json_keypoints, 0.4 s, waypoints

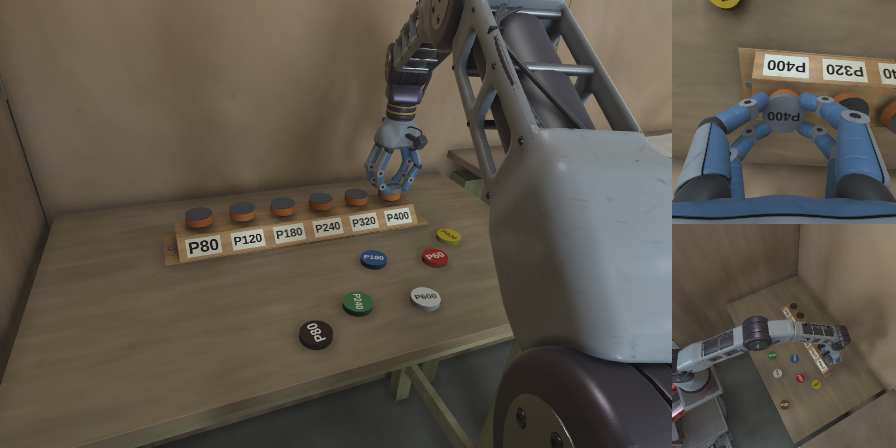R 959 -249 79, 0 0 -100, -9 100 0, 30, tips 20 -23 146, 18 23 145, -18 23 145, -18 -23 145. Camera 223 207 465, 79 -35 -50, -38 -92 6
{"arm": {"points": [958.8, -248.6, 199.1, 961.4, -273.6, 79.2, 956.9, -223.7, 79.1], "thumb": [19.8, -22.9, 145.5], "index": [18.4, 23.2, 145.1], "middle": [-18.4, 22.7, 145.1], "ring": [-18.4, -23.0, 145.3]}}

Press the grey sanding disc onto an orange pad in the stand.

{"arm": {"points": [958.9, -248.7, 203.5, 960.7, -266.4, 83.5, 957.5, -231.2, 83.5], "thumb": [18.7, -2.7, 137.3], "index": [20.4, -5.9, 133.1], "middle": [-16.4, -6.3, 133.2], "ring": [-16.4, 6.0, 133.3]}}
